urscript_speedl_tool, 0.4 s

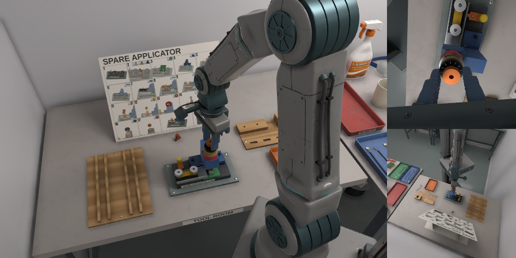R 34 698 624, 0 100 0, -49 0 87, 33. Base. Camera 1677, -2 72 69, 100 2 0

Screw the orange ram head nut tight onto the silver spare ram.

speedl(in_tool([0.001, 0.000, 0.000, 0.01, 0.00, -1.05]), a=5)
rq_move(179)
set_base([0.000, 0.000, 0.000])
